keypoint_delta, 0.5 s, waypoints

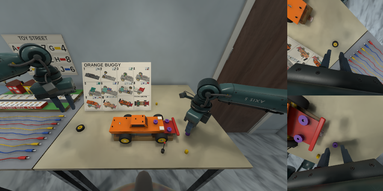R 216 376 280, -1 100 0, 73 0 68, 35. L -320 273 302, 0 100 0, -90 0 -44, 27. Base. Head 0 35. Camera 433, 0 57 82, 100 0 0

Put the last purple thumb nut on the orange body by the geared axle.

R500539498502501502502499503 L500500500 B500500500 E501500
